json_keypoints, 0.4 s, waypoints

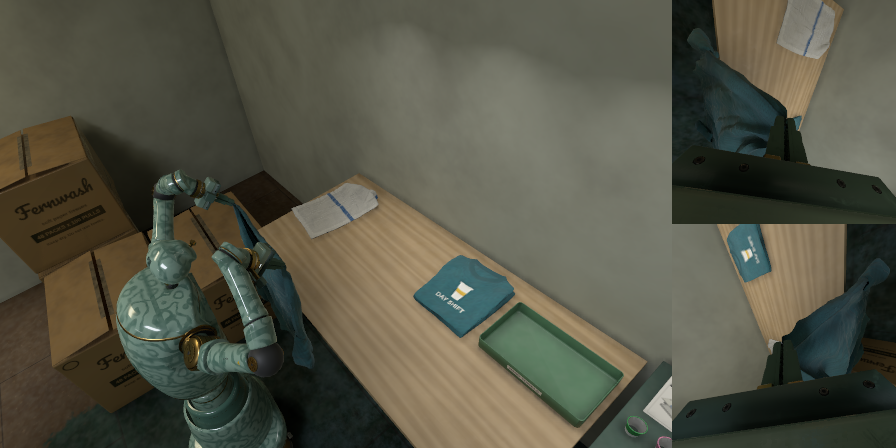R 414 -213 490, 65 14 -74, -75 0 -66, 2. L 416 214 489, 65 -13 -74, 75 0 66, 3. Base. Camera 197 -1112 1428, 33 67 -67, 82 -55 -14
{"right": {"points": [335.9, -229.6, 579.7, 422.4, -212.8, 497.6, 406.0, -212.9, 483.2]}, "left": {"points": [337.1, 230.5, 578.2, 424.2, 214.4, 496.5, 407.0, 214.3, 481.3]}, "base": [0.0, 0.0, 0.000]}

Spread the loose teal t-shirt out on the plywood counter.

{"right": {"points": [377.9, -230.3, 529.5, 463.6, -213.5, 446.7, 448.6, -213.6, 433.5]}, "left": {"points": [379.3, 231.2, 528.2, 465.2, 215.0, 445.4, 450.1, 214.9, 432.2]}, "base": [-0.1, 0.1, 0.000]}
